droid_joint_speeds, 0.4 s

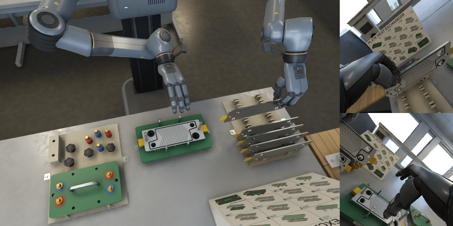R joints 82 41 -103 122 6 -87 116, 537 37 178, 50 0 -87, 86 6 50, 96, tips 17 -13 122, 29 106 123, 6 107 125, -18 107 122. L joints 39 79 -37 105 66 -58 38, 638 356 217, 1 -5 -100, -100 1 -1, 0, tips 16 -40 123, 24 -54 124, 6 -54 124, -14 -43 57. Torso joints 625. Base. Camera 942 -108 803, -50 14 -86, 24 97 2

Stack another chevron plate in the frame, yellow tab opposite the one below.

[0.10, -0.46, -0.21, -0.44, -0.48, -0.29, 0.10, 0.00, 0.000, 0.000, 0.000, 0.000, 0.000, 0.000, 0.000, 0.000, 0.000, 0.000, 0.000, 0.000, 0.64, -0.64, -0.18, -0.59, 0.42, -0.67, -0.13, 1.00, 0.000, 0.000, 0.000, 0.000, 0.000, 0.000, 0.000, 0.000, 0.000, 0.000, 0.000, 0.000, 0.003, 0.000, 0.000, 0.000]
